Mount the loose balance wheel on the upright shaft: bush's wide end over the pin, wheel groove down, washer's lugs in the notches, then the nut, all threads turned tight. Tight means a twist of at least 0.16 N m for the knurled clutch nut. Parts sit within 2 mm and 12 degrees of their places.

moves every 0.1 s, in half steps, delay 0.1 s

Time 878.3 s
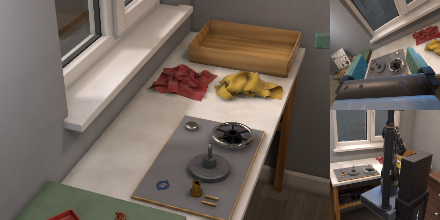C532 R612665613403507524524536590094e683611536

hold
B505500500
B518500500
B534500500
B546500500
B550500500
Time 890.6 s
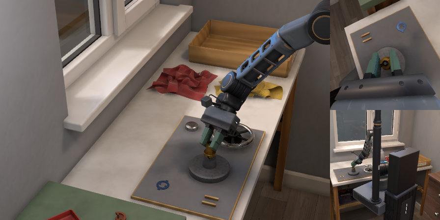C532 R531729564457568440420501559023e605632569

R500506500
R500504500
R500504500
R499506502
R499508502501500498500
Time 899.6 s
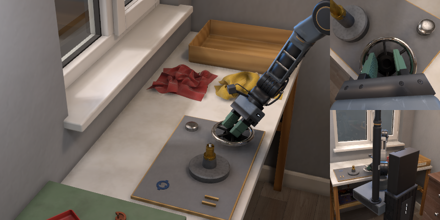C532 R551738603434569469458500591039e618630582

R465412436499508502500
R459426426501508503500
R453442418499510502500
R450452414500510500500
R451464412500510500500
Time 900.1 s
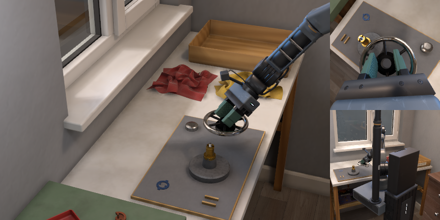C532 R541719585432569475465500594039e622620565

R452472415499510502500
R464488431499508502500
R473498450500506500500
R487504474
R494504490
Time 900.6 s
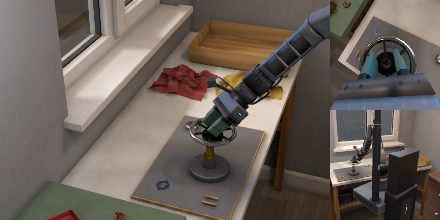C532 R530716567430569480473500596039e620619557

R499502497
hold
hold
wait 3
R501500498
R502504497
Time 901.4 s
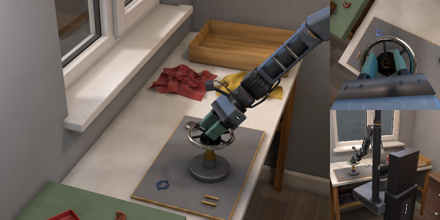C532 R530717566430569480472500596039e619620557

R502506497
R503508499
R502508501
R502510501
R500506500
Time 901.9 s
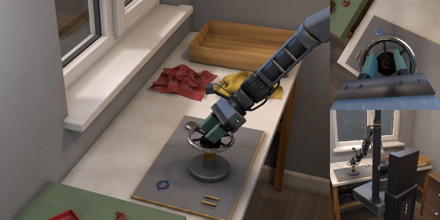C532 R530720566430569480472500596039e617621558

R503504499
R503502499
R503502499
R502500501
R502500501
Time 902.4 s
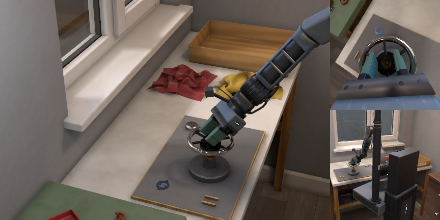C532 R530722566430569480472500596039e616621558

R502502501
R502506501
R500508500
R502508501
R502508501
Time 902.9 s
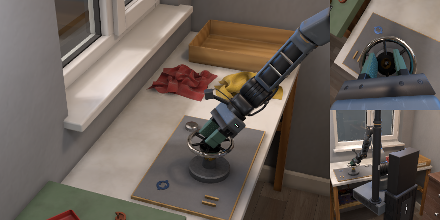C532 R530724566430569480472500596039e615622559

R502508501
R502508501
R503506499
R503508499
R502508501
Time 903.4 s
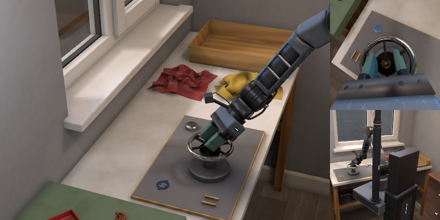C532 R530727566430569480473500596039e613624559

R502508501
R502504501
R502502501
R500502500
hold
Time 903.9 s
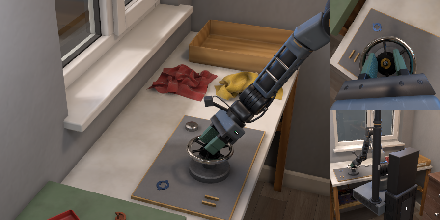C532 R530729566430569480472500596039e611625560

R503502499
hold
hold
R502496501
hold
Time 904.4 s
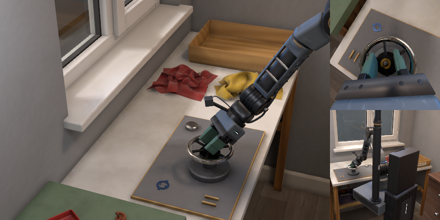C532 R530729566430569480473500596039e611625560

R500496500
hold
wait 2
R500500500500500500523
hold
hold
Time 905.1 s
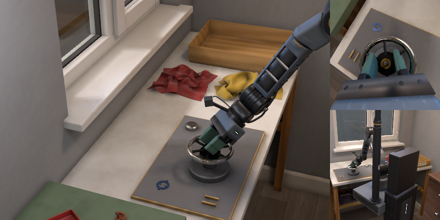C532 R530729566430569480472500596040e611625560

hold
hold
hold
hold
hold
R495482493502508497500
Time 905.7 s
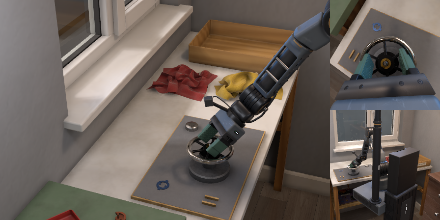C532 R530729566430569480472500596062e611625560

R486466485502516492500
R474462473504526489500
R466470471504532489500
R468480475505528491500
R475488483503520495500
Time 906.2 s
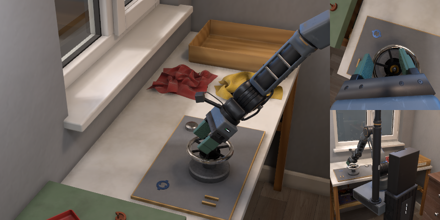C532 R523722560434575497493498600062e614622552

R479494488502518497500
R482496487500516496500
R480494486501518498500
R472494484502522501500
R467496481503526502500
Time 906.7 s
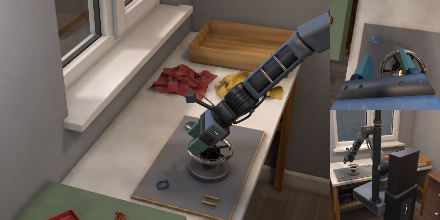C532 R518720557437577509510497599062e611623548

R464498479504532505500
R460502477503536506500
R456510477504538509500
R455518479503538511500
R453532482501536514500
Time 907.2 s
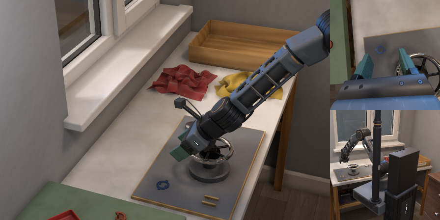C532 R507722551439573531541495591062e602630541

R451550486502534517500
R457558491501524514500
R469556498501514510500
R484540504500506504500
R492526502
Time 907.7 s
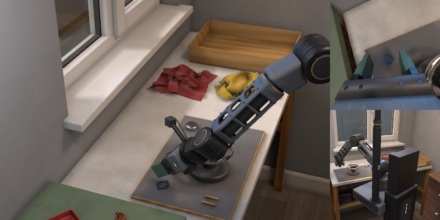C532 R498735549439566544558499582062e591644536

R496512502
hold
hold
hold
R496524502500502500500
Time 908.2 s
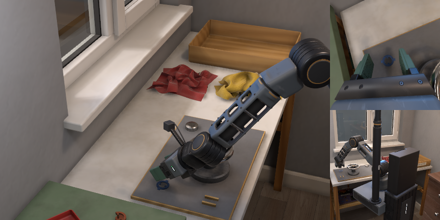C532 R497737550439566543558500582062e590645536

R492546507
R491554508500502500500
R492544507
R494530503
R495518501
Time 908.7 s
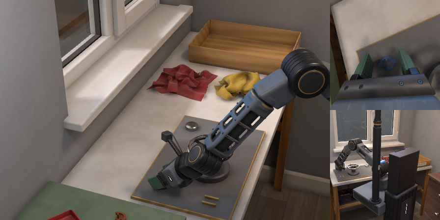C532 R495748551439566544559500581062e585654536

R499508502
hold
hold
hold
R500502500500500500462
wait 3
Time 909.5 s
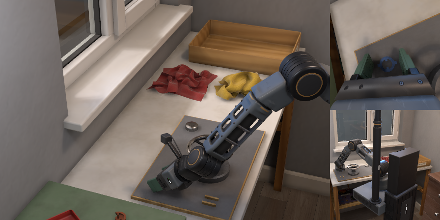C532 R495749551439566544559500581058e585654536

hold
hold
hold
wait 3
R500476500
R502448501
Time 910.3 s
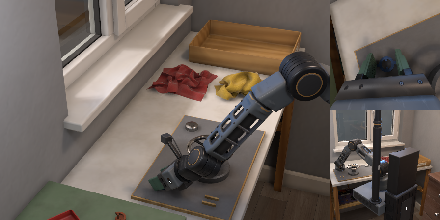C532 R495749551439566544559500581047e585653536

R507416504
R513402505
R520394509500498500500
R530398515500496500500
R546408524500492500500
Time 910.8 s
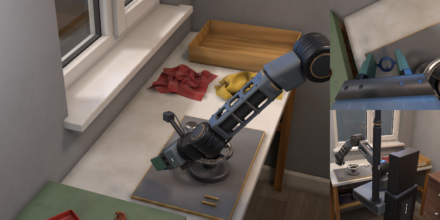C532 R498726553439566543558500582047e597636539

R560424532500490500500
R575450538500486500500
R585476544500486500500
R582504542500486500500
R571524536500488500500
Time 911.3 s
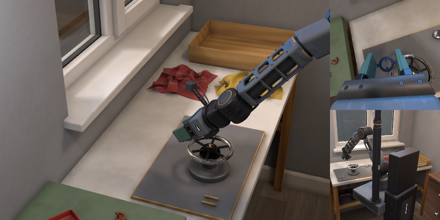C532 R516711562434566536549501587047e615621545

R558536528500490500500
R546536524500492500500
R532532516500494500500
R522526510500496500500
R510520506
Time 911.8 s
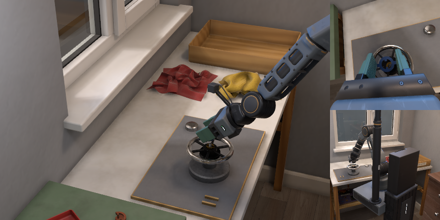C532 R529719568431566531542501591047e617620548

R505514503
hold
R500502500
hold
hold
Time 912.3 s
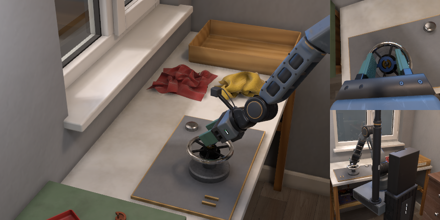C532 R530722569431566531541501591047e616621548

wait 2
R500502500501500498500
R499506497501502498500
R499510497
R500512500
R500512500
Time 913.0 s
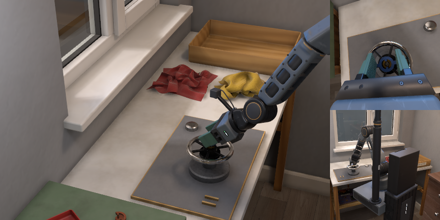C532 R530723568432566532542500591047e614621548

R500512500
R500508500
R500506500
R500506500
R500506500
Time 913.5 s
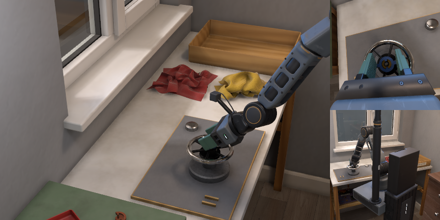C532 R530726568432566532542500591047e613622548

hold
R502504501
R500504500
R500506500
hold
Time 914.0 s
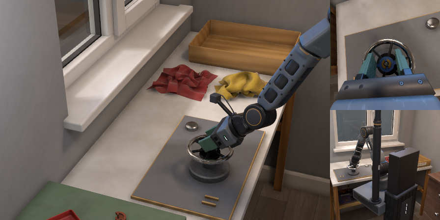C532 R530727568432566532542500591047e612623548

hold
R500502500499500497517
hold
R500502500500500500500
hold
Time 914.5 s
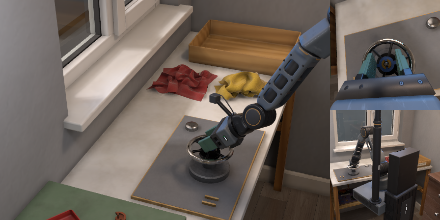C532 R530727568432566532542500591047e612623548

hold
hold
hold
hold
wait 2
R508482502503496495500
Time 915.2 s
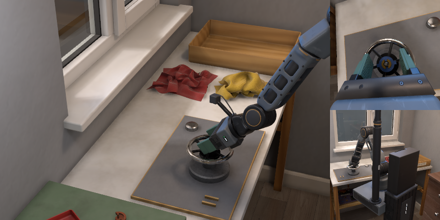C532 R530727568432566532542500591064e612623548

R513464505508490491500
R514460512511482485500
R509472521511474481500
R503482527511470481500
R500490528512470484500
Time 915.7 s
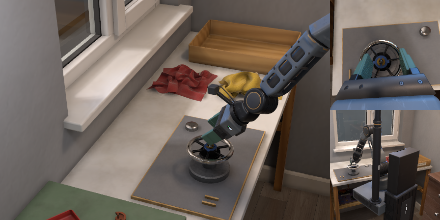C532 R532719572436572526525488596064e620619551

R498496527512468484500
R497498529512468484500
R495498529512468484500
R495500529512468486500
R495504529512466486500
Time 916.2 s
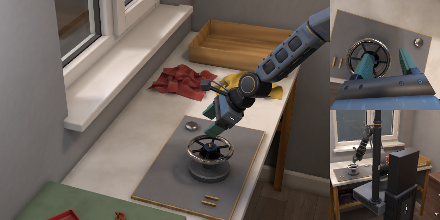C532 R531719580441579515490475596064e620619555

R495504529511466485500
R493504528510466487500
R494506527511466488500
R496508528511466488500
R495506529510466490500
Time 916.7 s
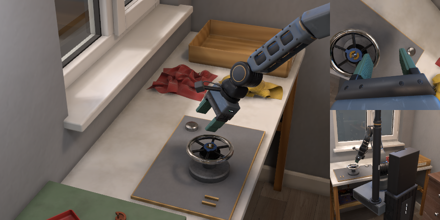C532 R530720587447585506461470587064e617622560

R493506528510466490500
R493508528509466489500
R493510528509466489500
R493510528510466490500
R494508527510464490500
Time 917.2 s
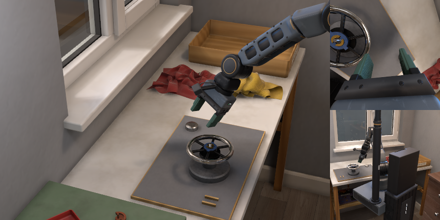C532 R528722594455589497434468568064e612626566

R494510527510464490500
R493510528510466490500
R493512528510466490500
R495512529509466489500
R495512529509466489500
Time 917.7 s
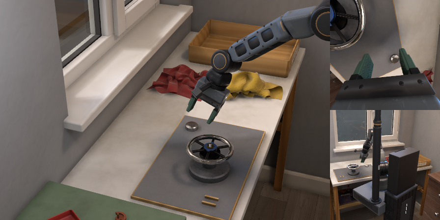C532 R527725602465593492413471540064e607632571

R493512528509464489500
R493512528510464490500
R493514528510466490500
R493514528509466489500
R492516530509466489500
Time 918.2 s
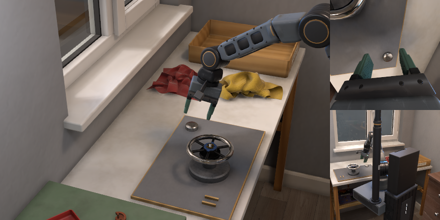C532 R525729609477597491403478509064e602639576

R494516531509464489500
R495518529509464489500
R492518530509466489500
R491520532510466487500
R491522532510466487500
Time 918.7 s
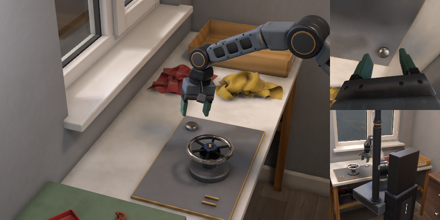C532 R524733617490599493404489476064e596650580

R492526530510468487500
R493528528510470487500
R495526525508476491500
R496524519506482494500
R498520511504490498500
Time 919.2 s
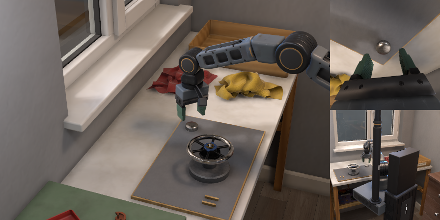C532 R522740624501600499412500453064e591662583

R498514503
R497508501503498499500
hold
R500500500500500500500
hold
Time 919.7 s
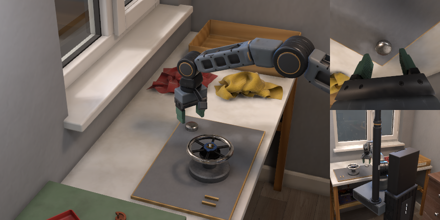C532 R522742624502600500413501451064e590664583

R500502500
R503520499
R505536496
R504540498
R501532498
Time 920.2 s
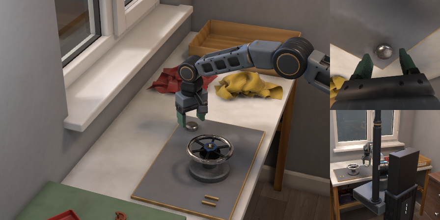C532 R523748624502600500413501451064e590666583

R500522500
R502514501
R500506500
hold
hold
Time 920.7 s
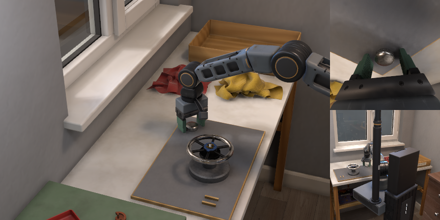C532 R523751624502600500413501451064e589668583

hold
R503500499
R503500499500500500468
R503500499
hold
hold
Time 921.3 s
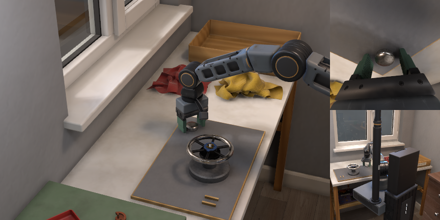C532 R523751624501600500413501451064e589667583

hold
hold
hold
hold
hold
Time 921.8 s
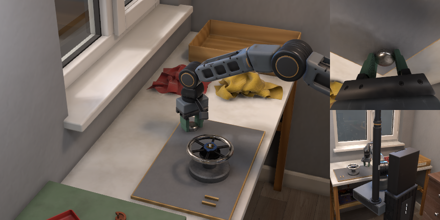C532 R523751624501600500413501451043e589667583

hold
R501474494500498500500
R503448486500494500500
R507424465500484500500
R512420442498474499500
R513426425500468500500
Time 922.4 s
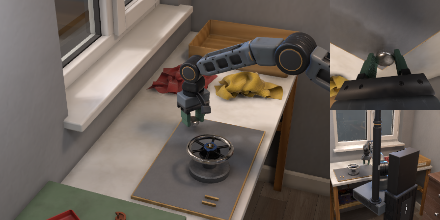C532 R524740619501600500417501444043e592655579

R516440417500464500500
R518454413498462499500
R517462415498462499500
R517468415500462500500
R516474412500460500500
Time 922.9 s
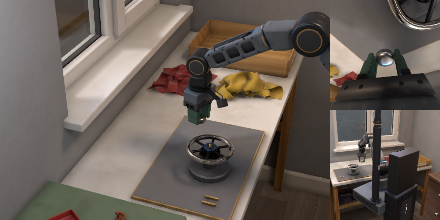C532 R528727597501600500439501421043e599638567

R515480414498462499500
R517484415498462499500
R516488417500462500500
R514492423500464500500
R510498439500472500500
